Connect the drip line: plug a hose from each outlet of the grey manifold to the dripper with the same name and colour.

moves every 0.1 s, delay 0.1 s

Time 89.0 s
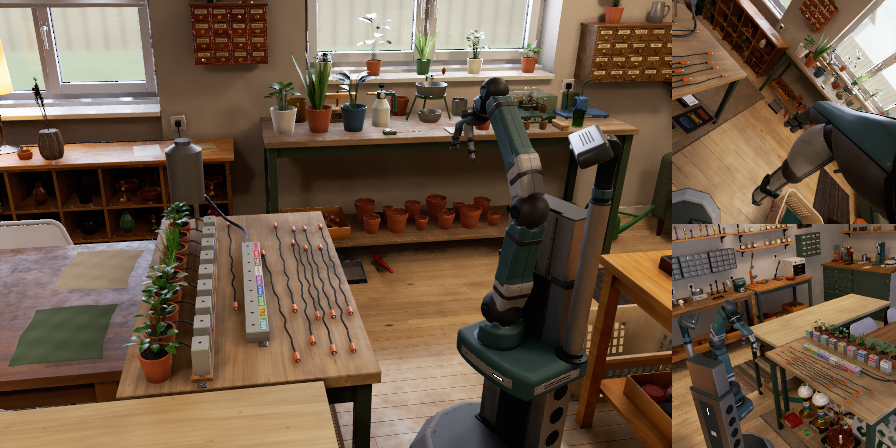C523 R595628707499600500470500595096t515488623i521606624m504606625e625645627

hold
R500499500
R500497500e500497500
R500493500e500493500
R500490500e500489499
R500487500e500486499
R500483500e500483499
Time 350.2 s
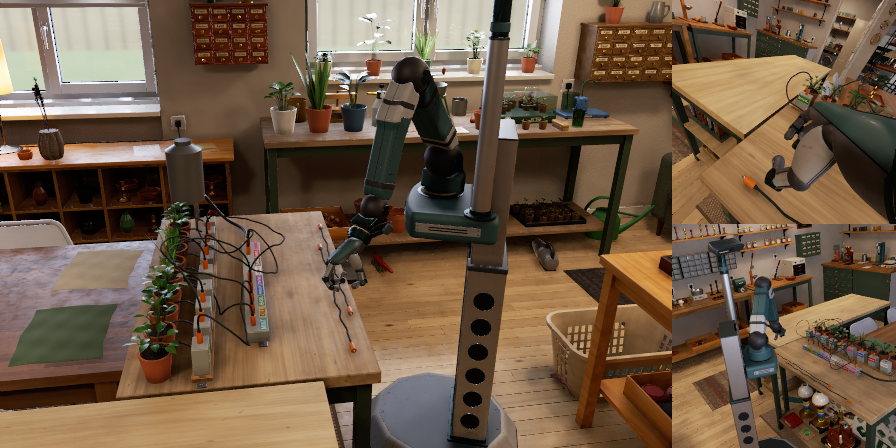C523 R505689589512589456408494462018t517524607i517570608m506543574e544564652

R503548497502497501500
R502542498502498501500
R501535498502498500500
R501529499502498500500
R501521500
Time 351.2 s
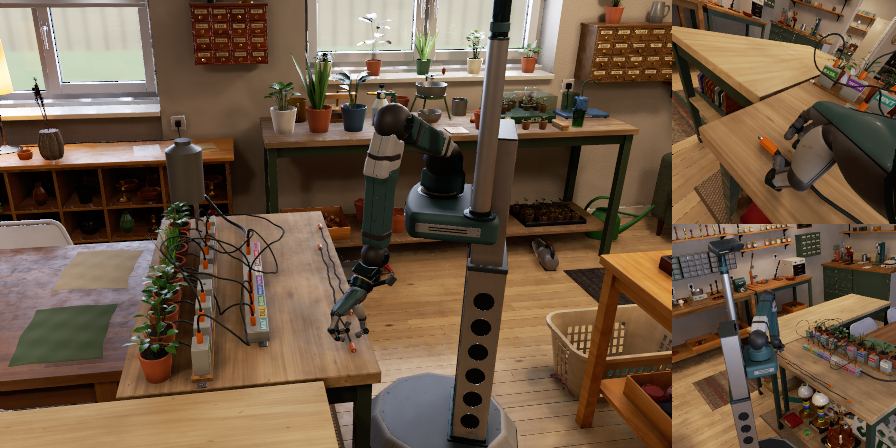C523 R507720586514591462411495455018t517524607i517570608m506543574e533588635

hold
hold
hold
hold
R500507501501499500500t500502500i500497500
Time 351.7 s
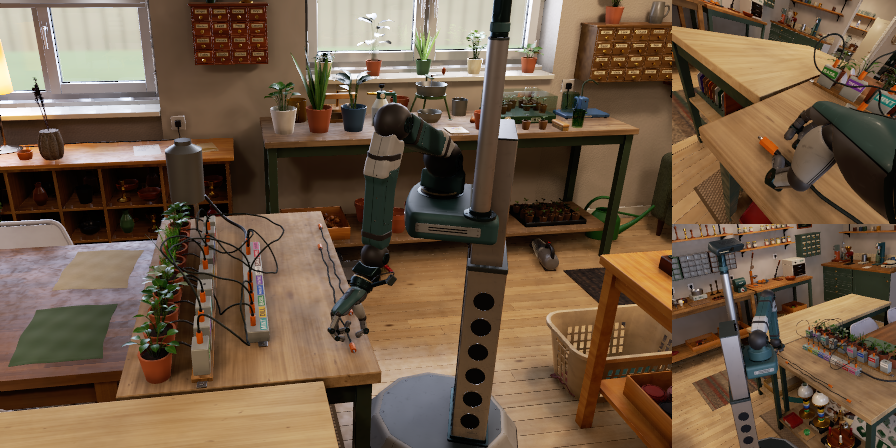C523 R507720586514591462411495455018t517524607i517570608m506543574e533588635

R501514501t500505500i501495500
R501513501i501495500
R500507500i501495500
R500503501t500502500i500495500
Rt500502500i500495500
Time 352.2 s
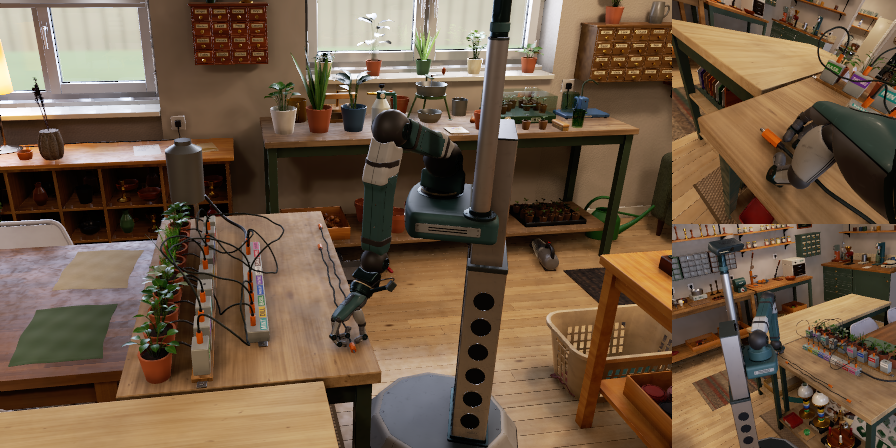C523 R508725587514592463411495454011t517528606i518564608m506543574e532592633

Rt500502500i501495500
Rt500503500i501494500
Rt500504500i501494499
Rt499504500i500494499
Rt499504500i500495499
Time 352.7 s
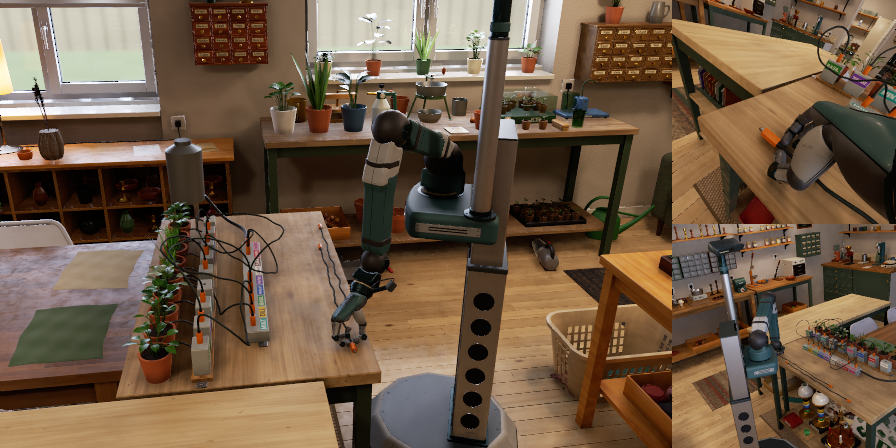C523 R508725587514592463411496455003t518532606i519556608m506543574e532592633

Rt499504500i500495500
Ri500501500
Rt500503498i501496498
Rt501510495i502490494m500500497
Rt502515491i504484490
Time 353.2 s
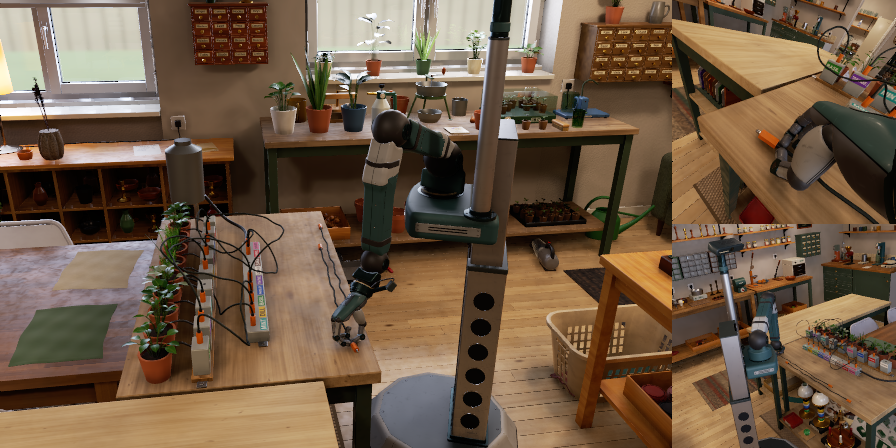C523 R508725587514592463411496455000t518535606i519554608m506543574e532592633

Rt501512493i502488492m500500497
Rt501508496i501492495m500500497
Rt501507497i502493496m500500497
Rm500500497
Rm500500497
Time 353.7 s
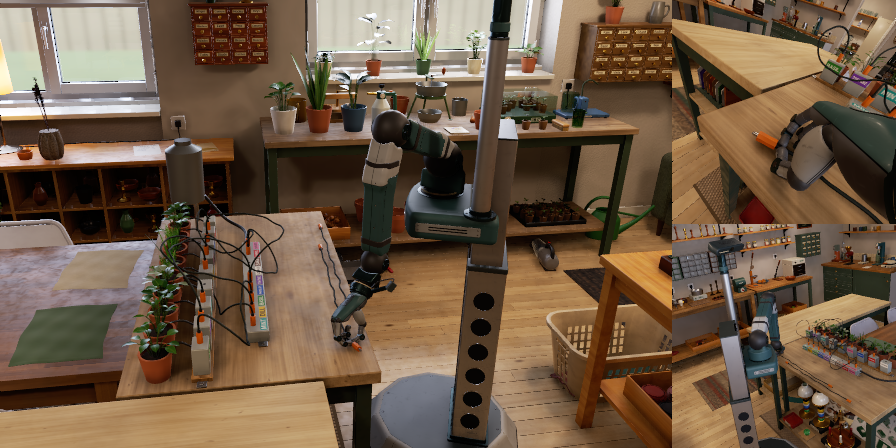C523 R507725587514592463411495455000t518536606i524551608m506543569e532592633

hold
R500499500m500500497
R499492500500498502500
R498482500501496505500
R498470501502493507500t501508496m500501498
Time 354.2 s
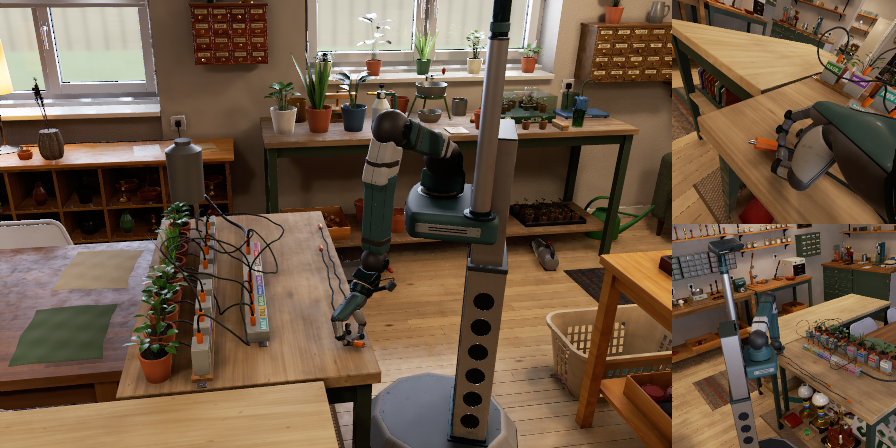C523 R507724587513592463412495454000t517536606i525551608m506543565e532591634

R498460502503491510500
R496449502503489513500
R495440502504488515500
R493436503505487517500t502509496i496493496m500501500
R489438505505488518500t502510495i496492495
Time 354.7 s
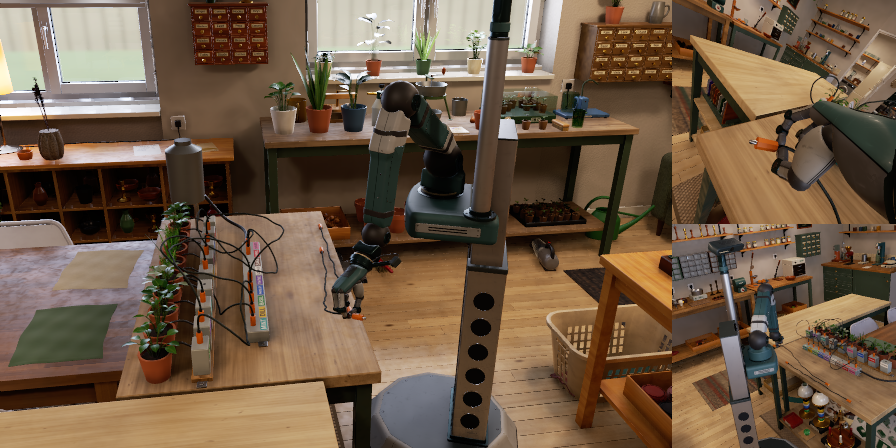C523 R505701588500595469423481439000t517536606i525551608m506544563e539573644

R478444509506491518500t502512494i497490493
R467450513507493518500t503514493i499487491
R457459517507496518500t504516491i502485489
R452465520507498518500t504517490i503484488
R449469521508498517500t504515491i503485489
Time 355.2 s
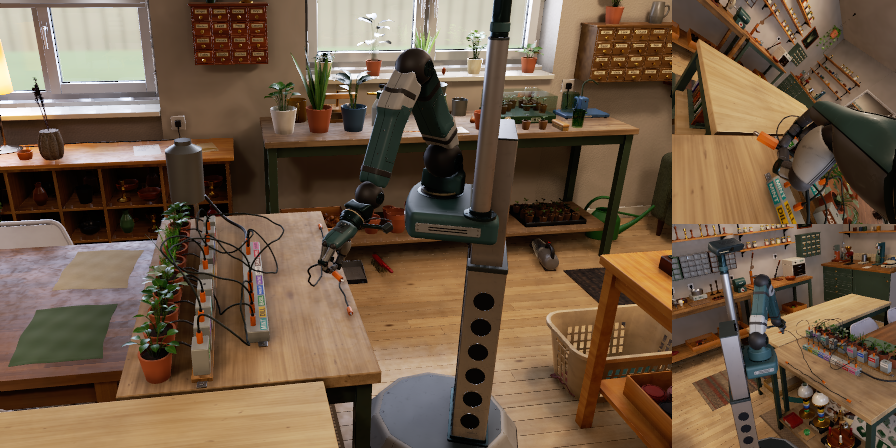C523 R490673594473594478443466425000t515537606i519551608m506545563e548557662

R449469522510499517500t505517490i504484488
R448470522510499517500t504517490
R447472523511499518500
R445478523512499519500
R443485524514499519500
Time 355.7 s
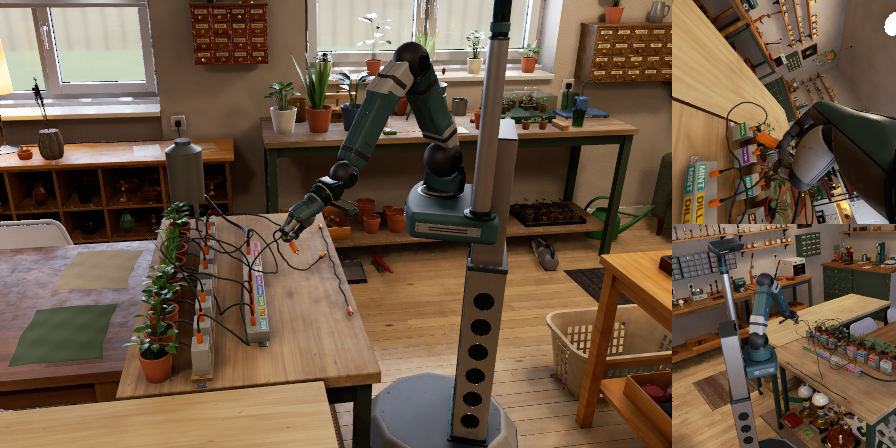C523 R463657605445583493456464418000t515537606i519551608m506545563e546555670

R442494525516499520500
R441500526517499520500
R440503526518499520500
R441505525518499520500
R441508525519500520500
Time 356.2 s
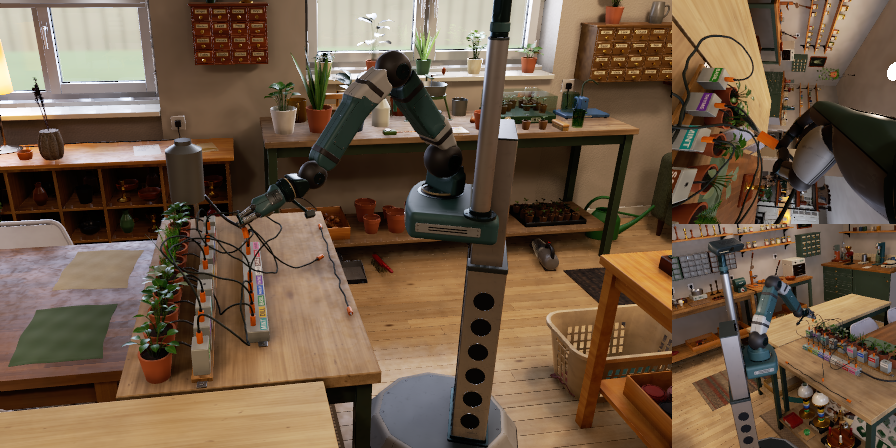C523 R431652618420558511469476408000t515537606i519551608m506545563e533562670

R443513524519500518500
R454528520516500515500
R467542514512500511500
R483549508508500507500
R494548503504500504500
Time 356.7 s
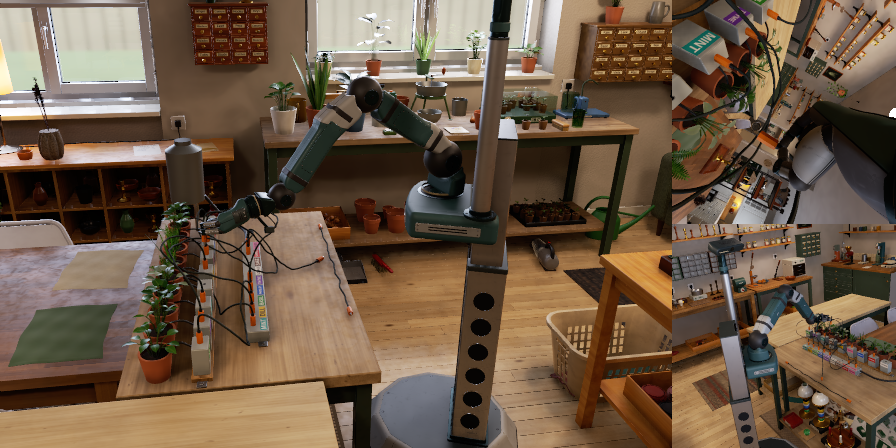C523 R404662629407527524474496404000t515537606i519551608m506545563e515579668

R499544501502500502500t504515491i503485489
R500539500501500501500t504511494i503489492m500500499
R500532500501500501500t503508497i502492495
R500525500501500501500
R500519500
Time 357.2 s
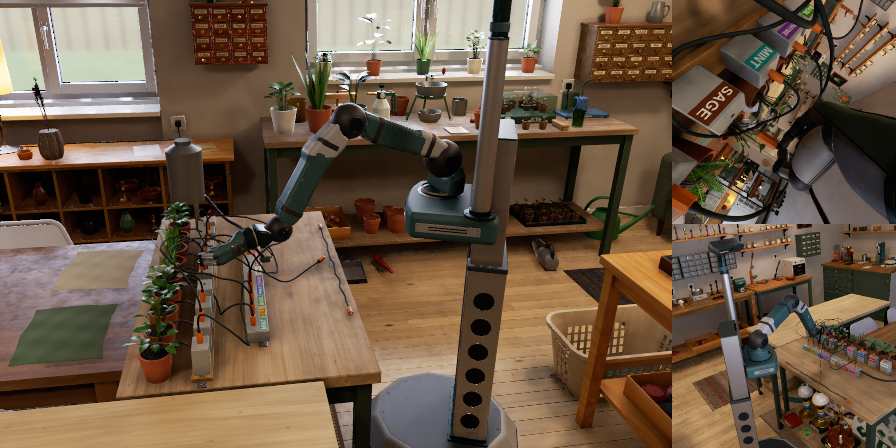C523 R402684630406522525474500403000t515536606i519551608m506545562e505598664

R500514500
R500507500
hold
R501500500
hold
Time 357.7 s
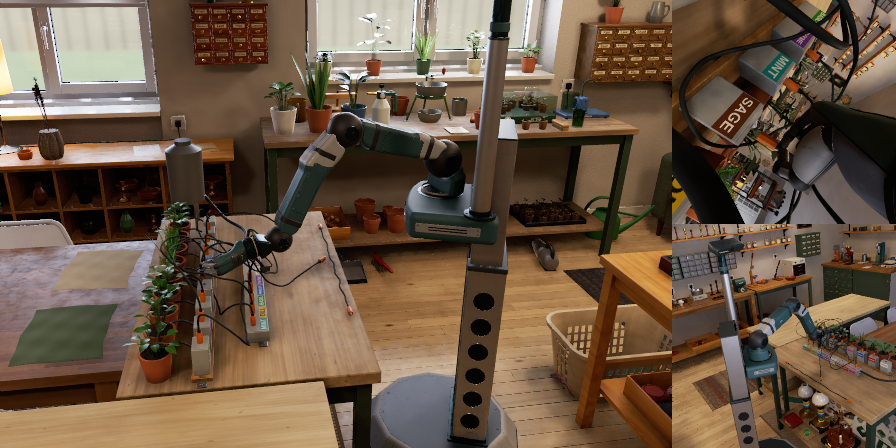C523 R402689630406521525474500403000t515536606i519551608m506545562e504601664

hold
R500500499500500498500
R500500499500500496500
R500500499500500494500t503509496
R501501499500501492500
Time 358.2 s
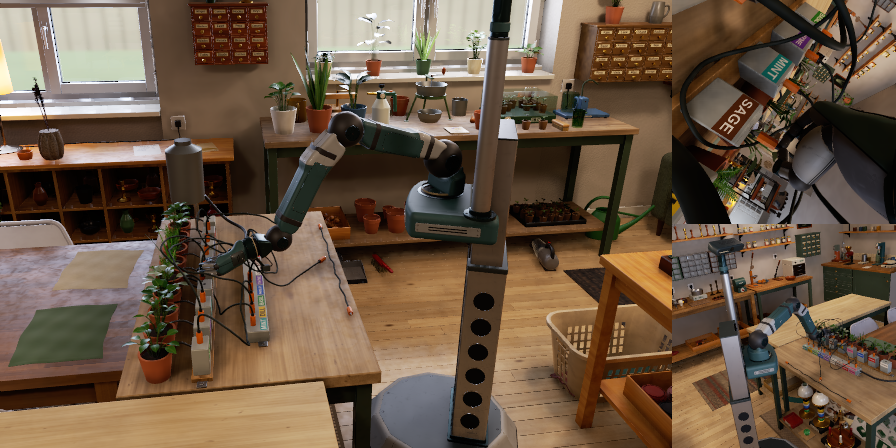C523 R402690630406524525474501403000t515536606i519551608m506545562e504600664

R501500499500501493500
R501500499500500495500
R500501499500500497500
R500502500
R500503500
